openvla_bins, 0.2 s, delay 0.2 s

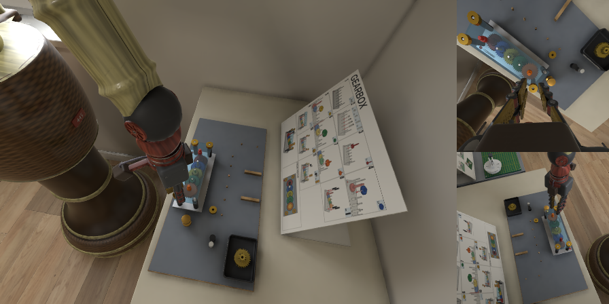R -129 101 539, -7 57 82, 50 73 -46, 27. Base. Camera 606, 6 -57 -82

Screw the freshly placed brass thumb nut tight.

127 128 127 133 83 64 54 128 128 128
